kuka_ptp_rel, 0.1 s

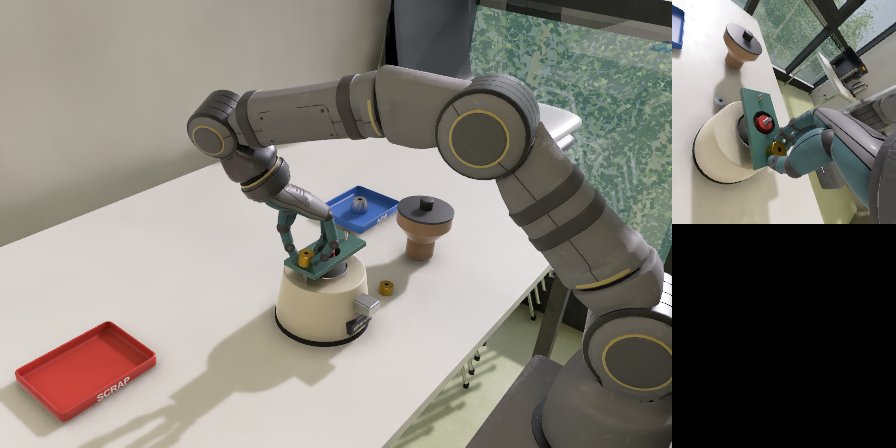R joints -12 39 2 69 -17 106 154, 471 38 873, 0 0 -100, -76 -65 0, 15, tips 13 26 104, 20 54 105, 4 53 105. Torso joints 421. Base. Camera 27 594 1334, 50 -71 -50, -79 -61 6

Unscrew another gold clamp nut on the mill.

PTP_REL {A1 -0.61, A2 -3.96, A3 1.00, A4 6.15, A5 -4.61, A6 -5.84, A7 -7.26}
GRIP(0.1)
SET_thumb({thumb_x -0.1, thumb_y -0.9, thumb_z 0.7})
